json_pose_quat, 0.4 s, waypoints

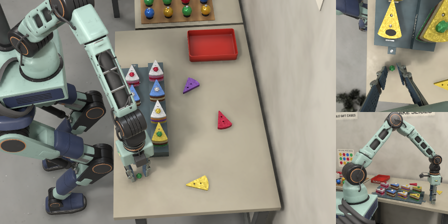R 285 -436 22, 0 0 -100, 98 21 0, 34. Base. Camera 248 -1153 1365, 11 56 -82, 98 -21 -2
{"arm": {"position": [0.285, -0.436, 0.022], "rotation": [0.002, 0.629, 0.777, -0.001], "gripper": 0.034}, "base": [0.000, 0.000, 0.000]}

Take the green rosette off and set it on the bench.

{"arm": {"position": [0.286, -0.436, 0.024], "rotation": [0.004, 0.630, 0.776, -0.003], "gripper": 0.033}}
